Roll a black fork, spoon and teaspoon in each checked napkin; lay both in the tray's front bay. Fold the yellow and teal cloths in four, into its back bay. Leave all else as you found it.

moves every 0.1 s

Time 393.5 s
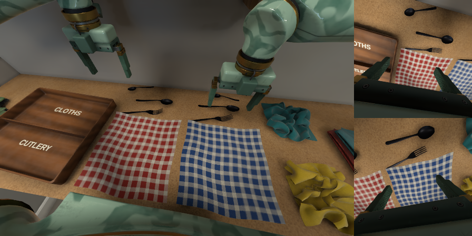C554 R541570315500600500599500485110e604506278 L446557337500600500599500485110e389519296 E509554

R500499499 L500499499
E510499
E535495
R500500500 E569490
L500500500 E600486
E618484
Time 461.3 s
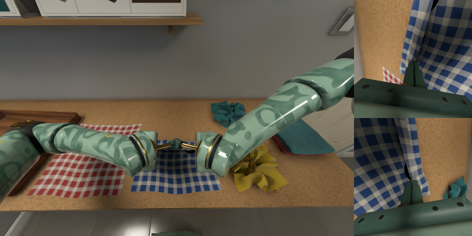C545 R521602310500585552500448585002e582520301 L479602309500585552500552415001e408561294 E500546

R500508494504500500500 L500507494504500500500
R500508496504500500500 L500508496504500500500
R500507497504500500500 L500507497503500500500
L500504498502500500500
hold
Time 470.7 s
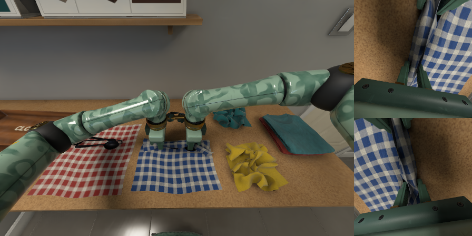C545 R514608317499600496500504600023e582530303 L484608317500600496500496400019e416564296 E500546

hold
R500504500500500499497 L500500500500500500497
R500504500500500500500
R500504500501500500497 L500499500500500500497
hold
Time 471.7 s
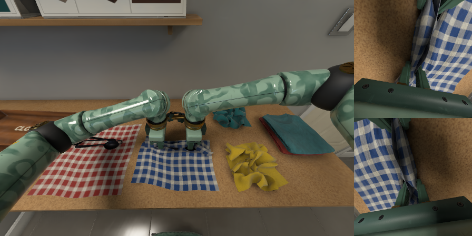C545 R514607317500600497500503600019e582529303 L484608317500600496500496400014e416564296 E500546

hold
R500505499500500499497
hold
R501505499500500499497
hold
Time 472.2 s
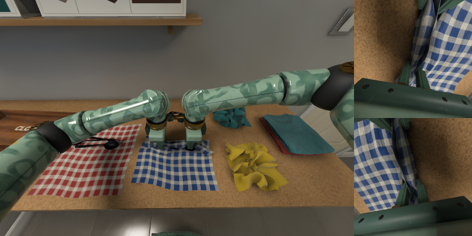C545 R515607317500600497500503600018e582529303 L484608317500600496500496400014e416564296 E500546

R500505499500500500497
hold
R500505498499501500497
R500505498500501499497
R500505498500500499500
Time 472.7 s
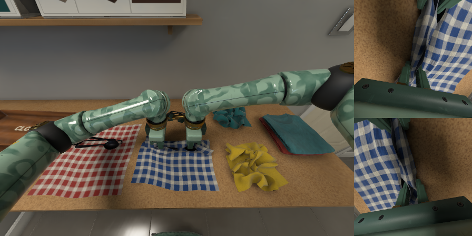C545 R514607317500600497500503600017e582529303 L484608317500600496499496400015e416564296 E500546

R500505499500500499497
hold
hold
R501505499500500500497
R501505499500500500510 L500500500500499500510
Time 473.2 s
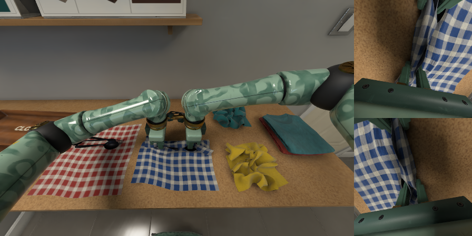C545 R514607317500600496500504600016e582529303 L484608317500600496499496400015e416564296 E500546

R501505498500501500506 L499498499500499500508
R500503497500501500514 L499496499501498500523
R500499496 L499492497
R500495495 L500490496
R501489497 L500488496
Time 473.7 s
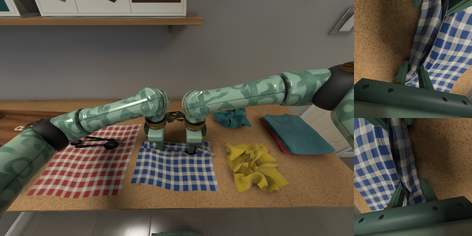C545 R515607316500600496500504600040e582529302 L483606316500600497501497400025e415562296 E500546

R501486499 L499487498
R502486499 L498486499
R503487499 L497487500
R504487499 L496487499
R505487500 L495488499
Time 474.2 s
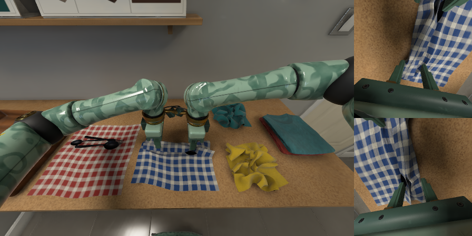C545 R516600315500600496500504600040e584524301 L482599316500600497501497400040e414556298 E500546

R505488500 L495488499e497494501
R505490499 L495490500
R504493499 L497493500
hold
L499499499
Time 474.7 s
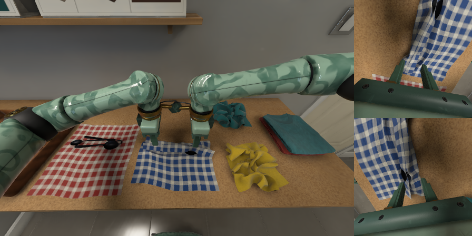C545 R518595315500600496500504600040e586521300 L480594315500600497501497400040e412553298 E500546

hold
hold
R500500499500500500497 L501500499500500500497
R503500498 L504502499
R505501496501500499500 L506504500499500501497
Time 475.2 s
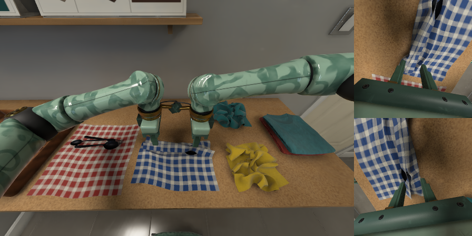C545 R518596315500600496500504600037e587522300 L481595315500600497501497400037e412554298 E500546

R507502495 L508505500
R507503495501499500495 L509506499499501500497
R507504495501499500500 L508507499
R507505495502500500496 L508507499500500500497
R506506496 L506508499500500500500
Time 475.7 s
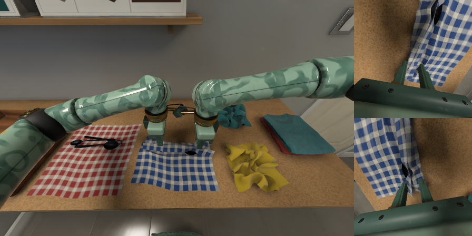C545 R522598313500600498500502600028e590522299 L485598315500600495501495400028e417556299 E500546

R504506496501500500500 L505508499
R503507498501499500500 L503508499499500500500
R502507498 L502508499
R501508498 L501508499
R501509499 L501508498
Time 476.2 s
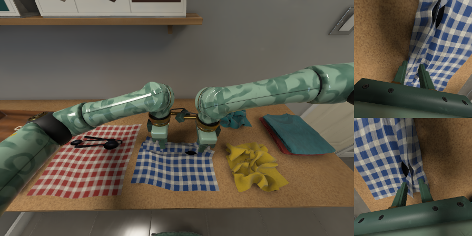C545 R524601312500600500499500600028e591524299 L487603315499600494501494400028e418559298 E500546

R500509499 L500507499
R500508500 L500506499
hold
R500502499500500500497
R500501499500500500508 L500500500500500500497
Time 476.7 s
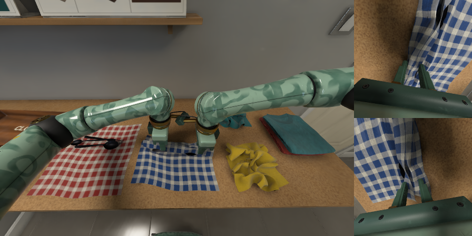C545 R524605312500600500499500600025e591527299 L487605315500600494501494400028e418561298 E500546

hold
hold
hold
hold
hold
R501499500500501500495
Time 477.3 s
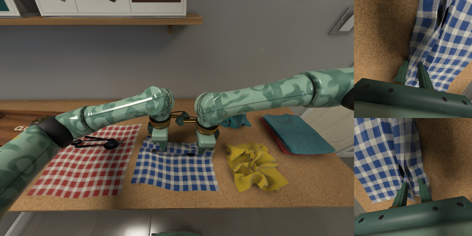C545 R524605312500600500499500600026e591527299 L487605315500600494501494400025e418561298 E500546

R501498500
hold
R500499499500500500495
hold
R500500499500500500495
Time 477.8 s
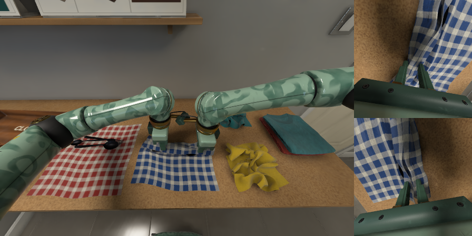C545 R524604312500600500500500600016e591526299 L487605315500600494501494400025e418561298 E500546

hold
R500500499500500500497
hold
R501500499500500500497
hold
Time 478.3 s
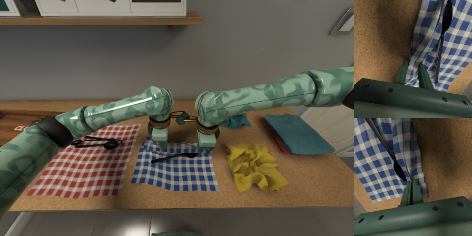C545 R524604312500600500500500600002e592526299 L487605315500600494501494400025e418561298 E500546

hold
R500501499500500500500 L500499500500500500503
R500498499502500500497 L500495499501501500500
R500496498504500500500 L500491499502501500500
R500495496506500500500 L499489498503500500500
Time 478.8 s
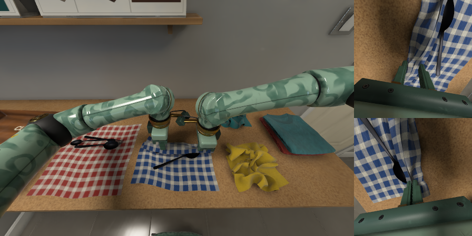C545 R524603311500600504500496600002e592525299 L487603315500600496500496400028e418560298 E500546

R499495495507500500505 L499489498503500500500e498496500
R499496495507500500500 L499490497503500500500
R500497494507500500500 L499492496503500500503
R500498492509500500500 L498494496505500500500
R500498492510500500500 L498495496506500500500
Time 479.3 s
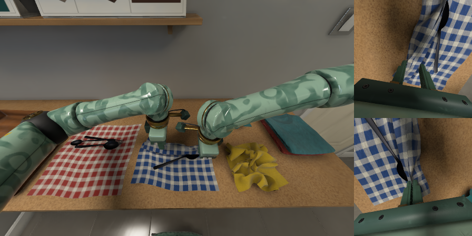C545 R524602308500598519500481598002e592523298 L486599313500600503500503400031e416557298 E500546

R500498492510500500500 L498496495506500500500
R500499491509500500500 L498497495506500500500
R500500491509500499500 L498498495506500500500
R500499491508500499500 L497498495505500500503
L498499496503500500500
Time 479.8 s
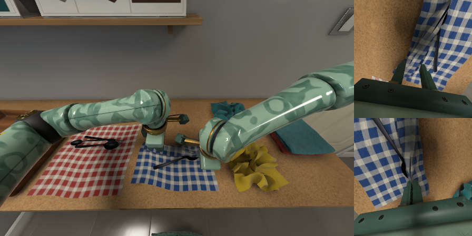C545 R524602304500594534500466594002e589521299 L485598311500599514500514401034e414556298 E500546

hold
hold
hold
hold
R500499501498500500500 L500502502498500500500
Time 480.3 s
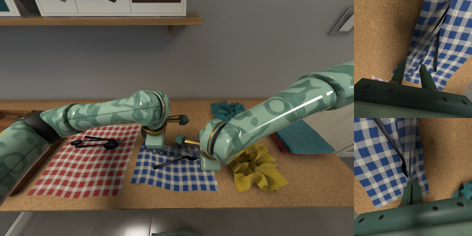C545 R524602304501594534500466594002e588520299 L485598311500599514500514401034e414556298 E500546

R500498504495500500500 L500504506495500500497
R500498506492500501500 L500506507493500500500
R500498507491500501500 L500506507493500499500
R500498507491499501500 L500507504494500499500
R499499508490499500500 L500508502495500500500
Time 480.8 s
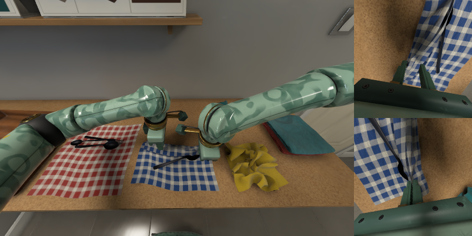C545 R524601308500598519499481598002e592521298 L485602314500600502500502400031e415559297 E500546

R500499508489500500500 L500508500
R500500507489500500500 L500507500499500500500
R500501507490500500500 L500506499
R500501506492500500500 L500505499
R500500504495500500500 L500503499
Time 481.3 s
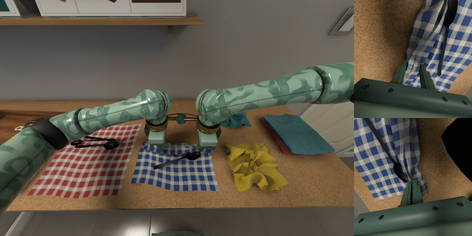C545 R524601311500600501499499600002e592524298 L485605314500600500500500400031e415561297 E500546

L500501500
hold
hold
L500499499500500500495
hold
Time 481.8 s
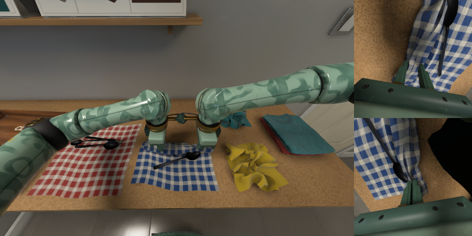C545 R524601311500600501499499600002e592524298 L485605314500600500500500400027e415562297 E500546

L500500500500500500495
L500500500
L500500499500500500495
L500499499
L500499500500500500495
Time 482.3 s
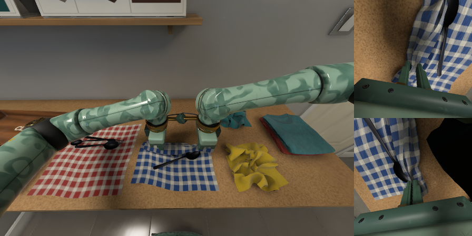C545 R524601312500600501499499600002e592524298 L485605314500600500500500400012e415562297 E500546

hold
L500500499500500500497
hold
L500500499500500500497
hold
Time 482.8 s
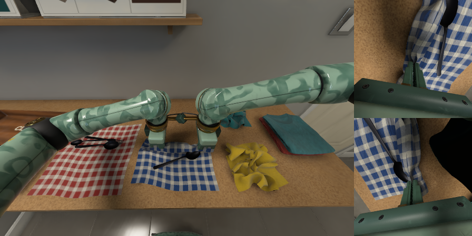C545 R524601312500600501499499600002e592524299 L485605314500600500500500400004e415562297 E500546

hold
hold
L500500500501500500497
hold
hold
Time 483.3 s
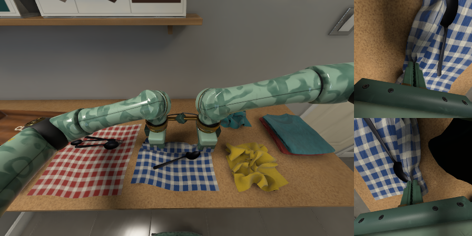C545 R524601312500600501499499600002e592524298 L485605314500600500500500400003e415562297 E500546

L500500500500500500505
hold
hold
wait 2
R500498503497500500500 L499496501497499500500
R500497507495500500500 L499491503495499501500
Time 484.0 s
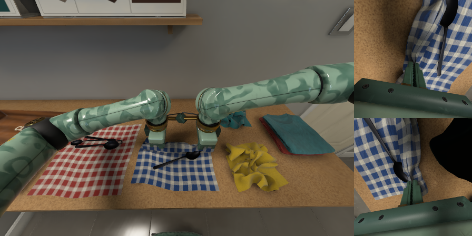C545 R524601312500600499499501600002e592524299 L485605314500600499500499400003e415561297 E500546

R500497509493500500500 L499488504493500501500e504492504
R501497510492501500500 L499489505493500500500e505493504
R501497511492501500500 L499491506492500500500
R500498512492500500500 L499494508492500500500
R500499512491499500500 L500497510491500500500
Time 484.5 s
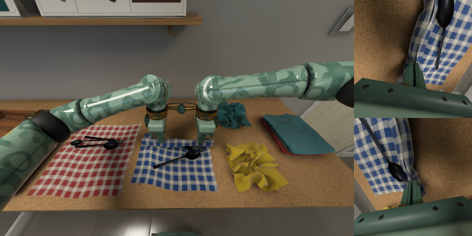C545 R524600318500599485500515599002e589525300 L484600318500599485500485401003e418557299 E500546

R500499513490500500500 L500498511490500500500
R500499513490500500500 L499498513490500500500
R501499514489500500500 L499498514490500500500
R501499513489500500500 L499498514490499500500
R500500513490500500500 L500499514490500500500
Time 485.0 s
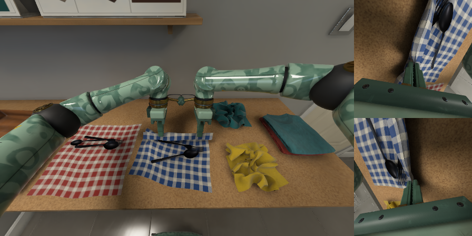C545 R524599325500594466500534594002e581529303 L484599324500594466501466406003e425553301 E500546

R500502512492500500500 L500501513491500500500
R500504511492500500500 L500504512492500500500
R500507511493500500500 L500507511493500500500
R500509510493500500500e481518504 L500509510494500500500
R501510509493500500500e481521503 L500510509494500501500
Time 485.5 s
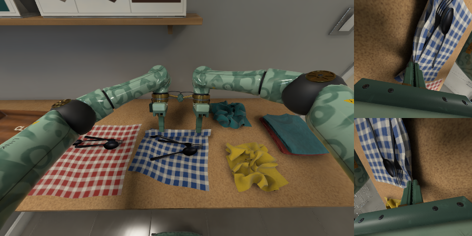C545 R524602331500588452499548588002e572536305 L484602331500588452500452412002e435552303 E500546

R500510507494500500500e481520502 L501509507494500501500
R500509506496500499500e483517501 L501508506496500500500
R500508505497500499500e486515499 L500508505498500500500
R500505502 L499505503499500500500
hold
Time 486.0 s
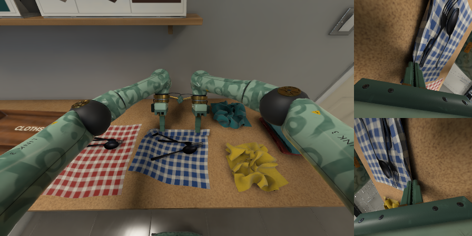C545 R524607334500584445500555584002e564544305 L484606334500584446501446416002e445553303 E500546

hold
hold
hold
hold
hold
R501496502500500501513 L502497499500500499512
